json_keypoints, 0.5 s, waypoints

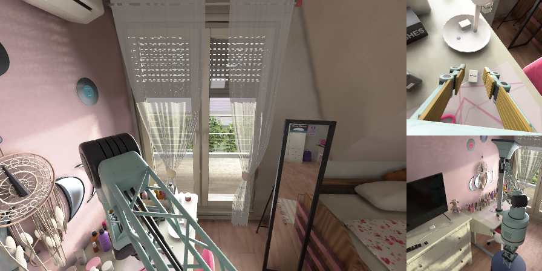R 660 447 58, 49 -33 -81, -56 -83 0, 48. Base. Camera 73 212 978, 94 2 -34, 2 -100 0
{"arm": {"points": [601.1, 486.6, 155.0, 678.9, 474.8, 58.2, 641.0, 418.4, 58.5]}, "base": [0.0, 0.0, 0.000]}

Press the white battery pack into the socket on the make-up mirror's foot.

{"arm": {"points": [608.6, 481.1, 129.2, 675.0, 454.2, 32.0, 659.6, 430.8, 31.9]}, "base": [-0.6, 0.0, 0.000]}
